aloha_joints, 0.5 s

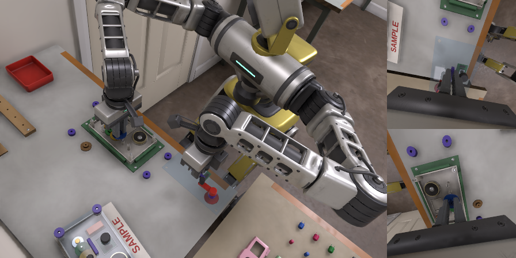R joints 109 29 -103 95 -74 85 -35, 453 -101 60, 0 0 -100, 99 15 0, 12. L joints 111 40 -92 110 -71 95 -11, 389 134 114, 0 0 -100, -99 -15 0, 6. Torso joints 253. Base. Camera 719 316 737, -51 -36 -78, -74 65 18
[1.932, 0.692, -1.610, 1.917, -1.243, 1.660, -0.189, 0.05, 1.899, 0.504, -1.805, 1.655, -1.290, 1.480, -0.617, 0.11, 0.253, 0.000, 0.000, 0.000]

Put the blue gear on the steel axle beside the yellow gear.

[1.933, 0.692, -1.610, 1.917, -1.243, 1.661, -0.189, 0.00, 1.890, 0.475, -1.803, 1.650, -1.294, 1.470, -0.592, 0.00, 0.253, 0.000, 0.000, 0.000]
